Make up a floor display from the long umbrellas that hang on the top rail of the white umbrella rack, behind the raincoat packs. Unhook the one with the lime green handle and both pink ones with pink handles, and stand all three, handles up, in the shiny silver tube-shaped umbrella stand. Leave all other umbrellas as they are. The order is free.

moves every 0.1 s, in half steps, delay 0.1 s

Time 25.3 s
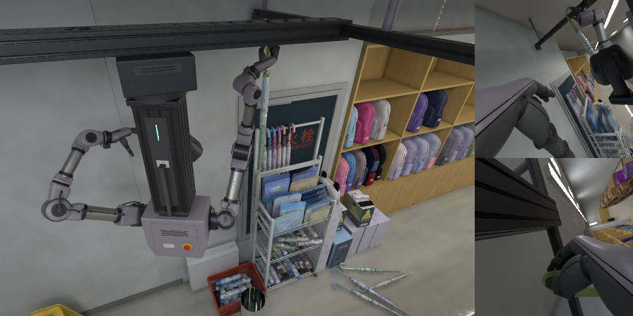C533 R532553564504414550600504499008t515536623i522559626m505558625r489553622l470554609e505676538 L379663530549581531450555433096t515512623i526395624m505394625r484394622l460398603e313694450

R504594552498502500500
R504598554500504500500
R504600552500504500500
R504602552498502500500
R504606550498502500500
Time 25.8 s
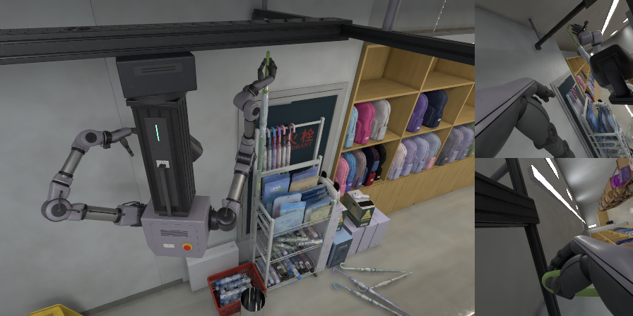C533 R533579577505415552600504496008t515536623i522559626m505558625r489553622l470554609e511702556 L379663530549581531450555433096t515512623i526395624m505394625r484394622l460398603e313694450

R504606546498502500500
R502606542498502500500
R503604534498502500500
R501610532496500498500
R503610528
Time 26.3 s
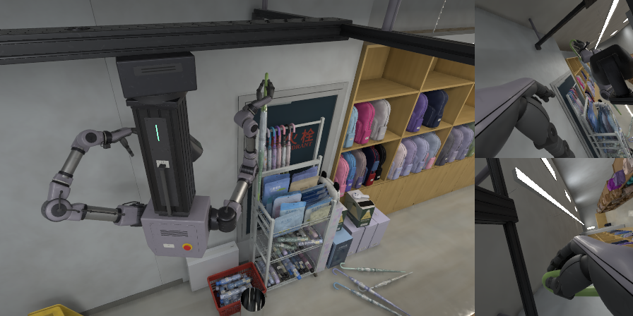C533 R534608587506416554600503495008t515536623i522559626m505558625r489553622l470554609e517730563 L379663530549581531450555433096t515512623i526395624m505394625r484394622l460398603e313694450

R503608526496500500500
R501606524496500500500
R501610524496500500500
R501610522496500500500
R501608520494500500500
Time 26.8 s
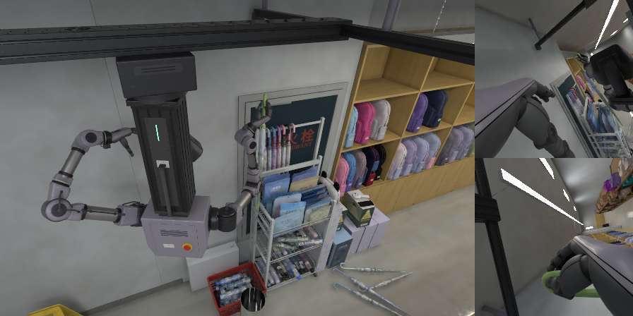C533 R534638594505418557600503495008t515536623i522559626m505558625r489553622l470554609e525756559 L379663530549581531450555433096t515512623i526395624m505394625r484394622l460398603e313694450

R501608520494500502500
R501612518494500502500
R501610516494500500500
R501610516494500500500
R501614516494500500500
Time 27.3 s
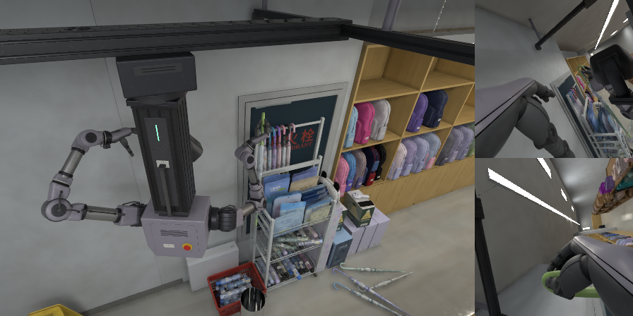C533 R534668598506421561600503495008t515536623i522559626m505558625r489553622l470554609e531779546 L379663530549581531450556433096t515512623i526395624m505394625r484394622l460398603e313694450

R500612512494500502500
R502610510494500502500
R502610508494500500500
R500614504494500500500
R500612500494500500500
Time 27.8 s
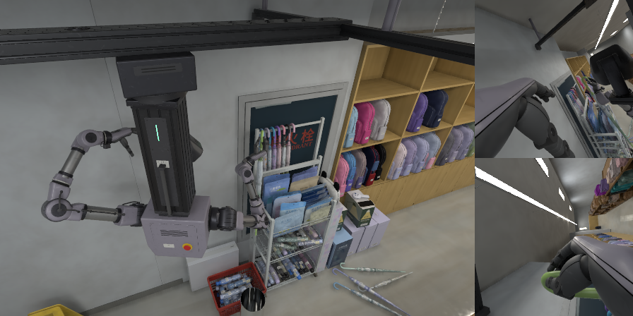C533 R535698600506425565600503495008t515536623i522559626m505558626r489553622l470554609e532798529 L379663530549581531450556433096t515512623i526395624m505394625r484394622l460398603e313694450

R500612492492500502500
R499610482492500500500
R497606470494500500500
R498608462494500500500
R498606454492500502500
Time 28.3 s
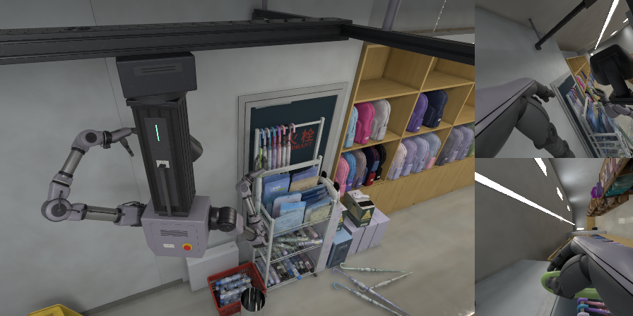C533 R534728595506429570600503495008t515536623i522559625m505558626r489553622l470554609e532811505 L379663530549581531450556433096t515512623i526395624m505394625r484394622l460398603e313694450

R498602450
R498598450494500500500
R498602450494500500500
R498602450t506527488m500489493
R498602454498500502500
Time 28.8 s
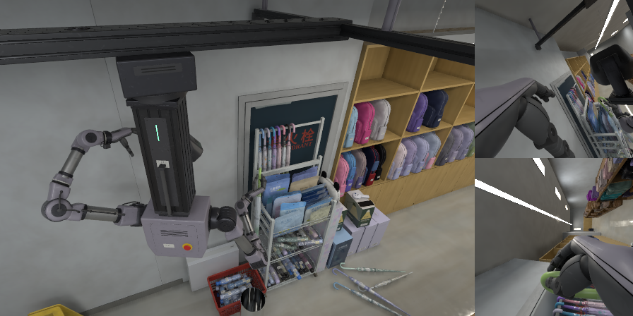C533 R534755581506432573600503495008t515536623i522559625m505558626r489553622l470554609e525817476 L379663530549581531450556433096t515512623i526395624m505394625r484394622l460398603e313694450

R498604458
R500606462
R499608464500500498500
R499608464
R497610466
